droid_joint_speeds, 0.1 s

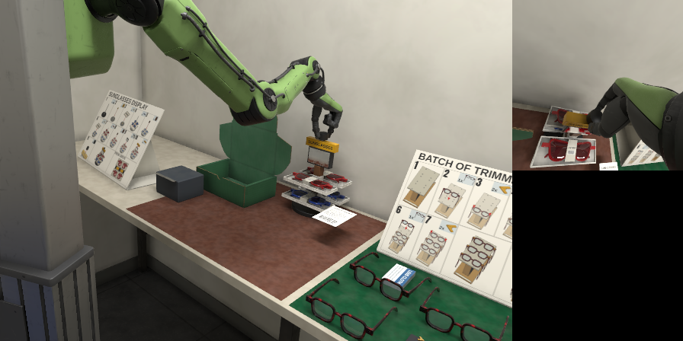R joints 38 26 67 -76 36, 639 -449 257, 1 0 -100, 68 -73 1, 14, tips 15 26 124, 15 66 126, 6 45 62, -10 43 56. Torso joints 873. Base. Camera -637 -585 578, 91 24 -34, 28 -96 7

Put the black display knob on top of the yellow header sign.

[0.00, 0.00, 0.00, 0.00, 0.00, 0.84, 0.000, -0.070, 0.010, 0.000, 0.070, 0.010, 0.000, 0.000, 0.010, 0.000, -0.010, 0.010, 0.000, 0.000, 0.000, 0.00]
